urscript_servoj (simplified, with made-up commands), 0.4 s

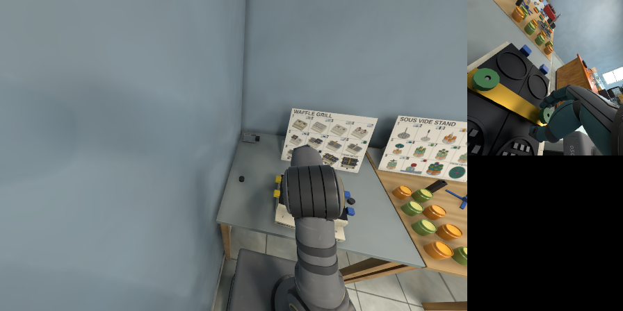R joints -38 30 -43 106 -12 72 112, 403 -72 110, -13 8 -99, -40 -92 -2, 39, tips 13 15 104, 19 64 106, 7 69 106. Torso joints 580. Base. Camera 21 175 694, 69 15 -71, 21 -98 0
servoj([-0.6683, 0.5165, -0.7502, 1.8451, -0.2065, 1.2587, 1.9547])
rq_move(132)
set_thumb([0.013, 0.015, 0.104])
set_index([0.019, 0.064, 0.106])
set_middle([0.007, 0.069, 0.106])
set_torso([0.580])
set_base([0.000, 0.000, 0.0000])

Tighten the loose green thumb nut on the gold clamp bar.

servoj([-0.7068, 0.4088, -0.7967, 1.9964, -0.2756, 1.2032, 1.9789])
rq_move(143)
set_thumb([0.013, 0.014, 0.105])
set_index([0.020, 0.062, 0.105])
set_middle([0.005, 0.063, 0.105])
set_base([0.000, 0.000, 0.0003])
